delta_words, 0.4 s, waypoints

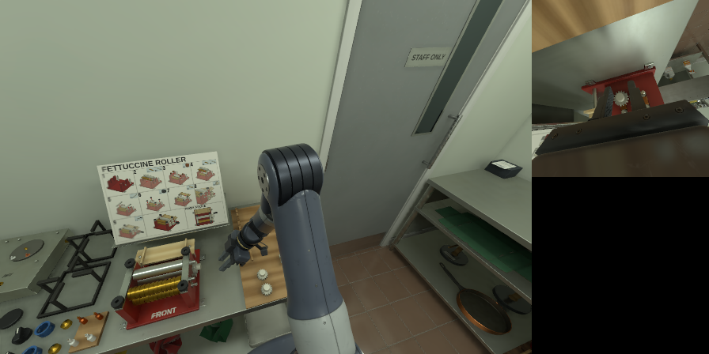R -156 664 375, -64 75 -17, 26 0 -97, 29. Base. Camera 749, 0 59 81, 100 0 0

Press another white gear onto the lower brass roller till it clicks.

R right 77 up 2 near 8 tipaway 9 tipright 33 B500500500
